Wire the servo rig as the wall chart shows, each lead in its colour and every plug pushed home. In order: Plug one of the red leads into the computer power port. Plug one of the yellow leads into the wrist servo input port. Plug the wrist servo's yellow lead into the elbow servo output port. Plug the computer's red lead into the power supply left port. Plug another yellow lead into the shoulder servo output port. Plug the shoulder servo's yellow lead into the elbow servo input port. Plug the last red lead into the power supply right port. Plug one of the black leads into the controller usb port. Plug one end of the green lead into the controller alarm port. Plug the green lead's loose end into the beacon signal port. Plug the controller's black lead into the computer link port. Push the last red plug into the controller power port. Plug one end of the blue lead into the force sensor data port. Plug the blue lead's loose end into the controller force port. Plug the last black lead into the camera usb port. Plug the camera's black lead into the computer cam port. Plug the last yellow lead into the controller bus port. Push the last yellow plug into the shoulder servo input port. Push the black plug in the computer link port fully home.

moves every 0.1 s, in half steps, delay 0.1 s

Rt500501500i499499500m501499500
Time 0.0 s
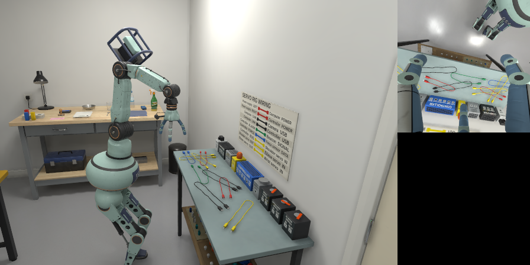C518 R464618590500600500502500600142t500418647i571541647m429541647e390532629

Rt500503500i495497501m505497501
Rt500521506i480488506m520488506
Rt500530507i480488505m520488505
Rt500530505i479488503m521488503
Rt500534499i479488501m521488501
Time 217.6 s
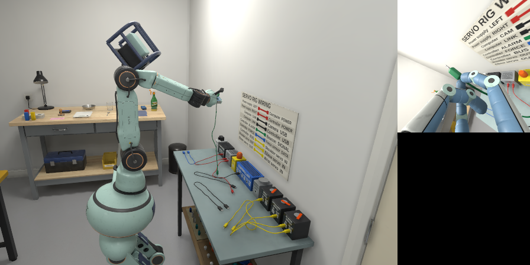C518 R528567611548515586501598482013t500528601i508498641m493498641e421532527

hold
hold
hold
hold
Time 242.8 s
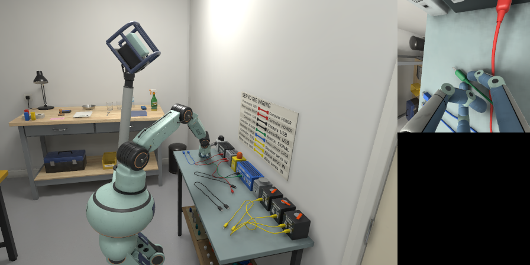C518 R518694690508580559490560420025t500529603i514508647m486508647e477588597

Rm516491490
Ri490497493m510497493
Ri491501496m509501496
Rm509501496
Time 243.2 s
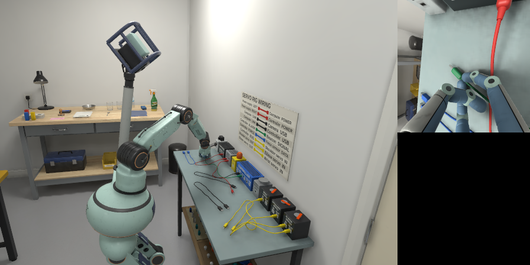C518 R518695690508581559490559420014t500528603i508501643m492500643e477589597

Ri491500496
hold
hold
hold
Rt500500498i490497495m510497495
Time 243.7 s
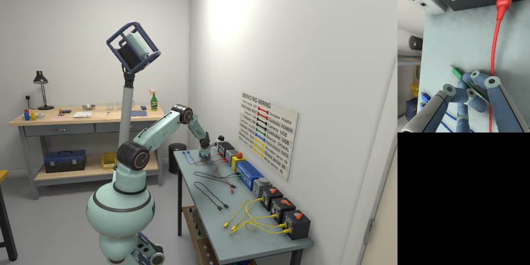C518 R518695690508580559490559420014t500528603i508502644m492501644e477589597

Ri484494489m516494489
hold
Rm516496490
Rt500500501i485498491m515498491
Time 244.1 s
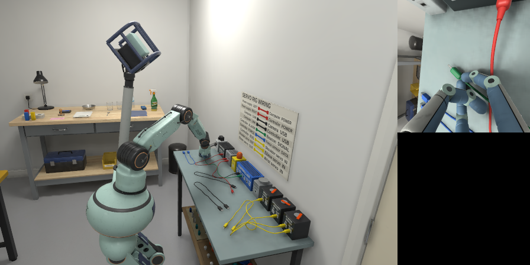C518 R518695690508580559490559420014t500528601i508499642m492498642e477589597

hold
Rt500500501
hold
hold
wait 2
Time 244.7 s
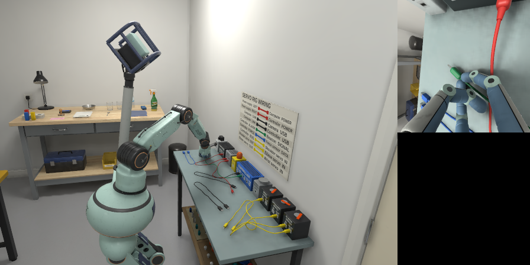C518 R518695690508580559490559420014t500528602i508499642m492498642e477589597

R502472495503504501500
R505444488505510502500
R511424478510520502500
R516420469512528501500
